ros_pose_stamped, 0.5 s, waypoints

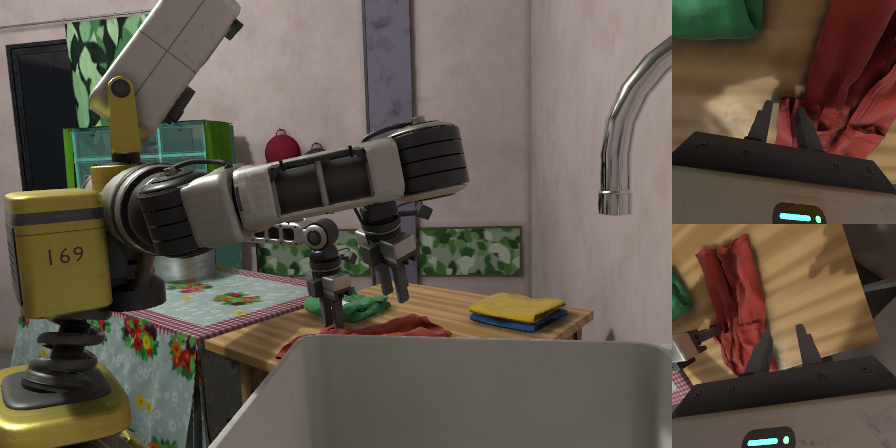R 459 -127 152, 30 14 -95, 0 -99 -14, 33. L 480 113 29, 11 1 -99, 0 -100 -1, 31. Base. Camera -169 -877 400, 56 82 -12, 82 -56 -5
right_pose: {position: {x: 0.4593, y: -0.1271, z: 0.1522}, orientation: {x: -0.986, y: 0.009, z: -0.149, w: 0.071}}
right_gripper: {position: 0.0335}
left_pose: {position: {x: 0.4803, y: 0.1134, z: 0.0294}, orientation: {x: -0.999, y: -0.001, z: -0.053, w: 0.003}}
left_gripper: {position: 0.0315}
base: {forward: 0.0000, left: 0.0000, turn_left: 0.000}

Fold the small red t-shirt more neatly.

left_pose: {position: {x: 0.4810, y: 0.1178, z: 0.0354}, orientation: {x: -0.999, y: -0.001, z: -0.053, w: 0.003}}
left_gripper: {position: 0.0275}
